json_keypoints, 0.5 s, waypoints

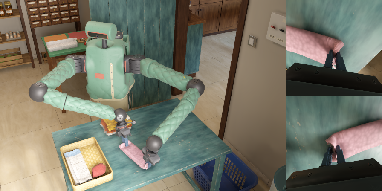R 651 179 18, 19 15 -97, 75 61 24, 15. L 828 326 18, -19 -15 -97, 76 60 -24, 11. Base. Camera 2047 321 1282, -84 -2 -54, -1 100 -1
{"right": {"points": [627.8, 160.6, 134.4, 637.5, 168.3, 13.8, 663.8, 189.5, 22.3]}, "left": {"points": [851.0, 344.0, 134.8, 840.0, 335.3, 14.7, 816.8, 316.8, 22.0]}, "base": [0.0, 0.0, 0.000]}

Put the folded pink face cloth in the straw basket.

{"right": {"points": [631.4, 163.4, 132.7, 644.1, 173.9, 13.1, 664.2, 190.1, 19.6]}, "left": {"points": [846.1, 340.4, 132.3, 834.7, 330.7, 12.6, 815.7, 315.6, 18.2]}, "base": [0.0, -0.1, -0.001]}
